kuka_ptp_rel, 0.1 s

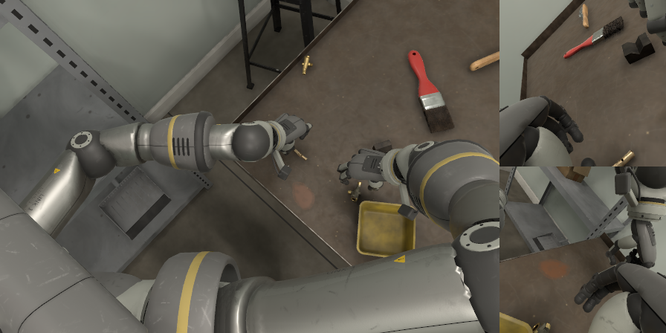R joints 15 122 -40 110 -1 39 59, 445 -427 86, -4 1 -100, 41 91 0, 37, tips 13 14 105, 20 64 106, 5 64 105, -8 34 56, -18 33 50. L joints 99 -14 -93 79 42 -65 55, 553 -299 60, 0 0 -100, -69 72 0, 10, tips 14 -23 90, 14 -56 91, 5 -37 63, -8 -34 56, -18 -32 50. Torso joints 149. Camera 240 -333 875, 30 17 -94, -1 -98 -18

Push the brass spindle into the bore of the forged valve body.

R: PTP_REL {A1 -1.34, A2 -0.26, A3 1.20, A4 -0.99, A5 -0.23, A6 0.88, A7 0.82}
R: GRIP(31.3)
R: SET_thumb({thumb_x 0.0, thumb_y 0.9, thumb_z 0.0})
R: SET_index({index_x 0.0, index_y 1.0, index_z 0.0})
R: SET_ring({ring_x 0.0, ring_y 0.0, ring_z -1.2})
L: PTP_REL {A1 -1.36, A2 0.14, A3 1.06, A4 0.04, A5 -1.36, A6 -0.68, A7 -0.95}
L: GRIP(10.8)
SET_torso({t1 -1.0})
